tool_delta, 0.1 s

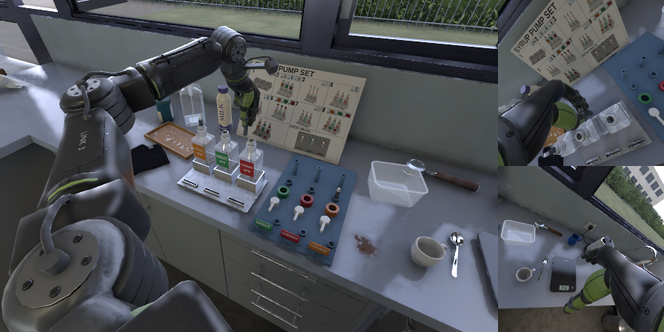R 491 207 208, 0 100 0, 74 0 67, 96, tips 15 -12 123, 21 106 124, 4 106 125, -13 107 122, -28 104 102. L -8 369 620, -11 97 -22, -45 -24 -86, 3, tips 15 -38 124, 24 -55 125, 6 -56 125, -10 -42 56, -22 -42 51. Base. Head 48 41. Camera 578, 0 66 75, 100 0 0

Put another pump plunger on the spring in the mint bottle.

R500500500500500500500 L471522489496500500497t501488496i498505498m499507497r500500500l500500500
